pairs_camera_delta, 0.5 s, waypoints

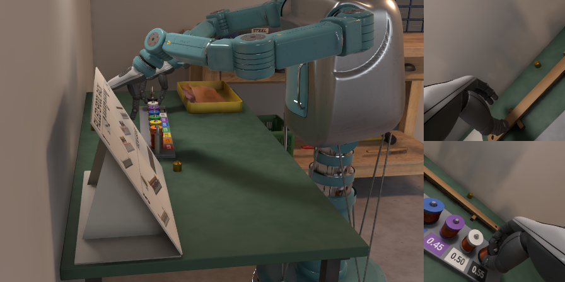R -198 -137 1791, -10 94 33, -99 -8 -6, 26, tips 16 26 124, 22 66 125, 4 68 125. L -245 -71 1445, -6 94 33, 99 3 10, 48, tips 15 -16 125, 22 -78 125, 4 -78 126. Base. Camera 535, 3 -94 -34

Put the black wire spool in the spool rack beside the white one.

R: position x=+0 y=+5 z=+1 grip=+3 thumb thumb_x=+0 thumb_y=-2 thumb_z=+0 index index_x=+0 index_y=+1 index_z=+0 middle middle_x=+0 middle_y=+1 middle_z=+0 | L: position x=+0 y=+0 z=+0 grip=+1 thumb thumb_x=+0 thumb_y=+0 thumb_z=+0 index index_x=+0 index_y=+0 index_z=+0 middle middle_x=+0 middle_y=+0 middle_z=+0 | base forward=+0 left=+0 turn_left=+0.0
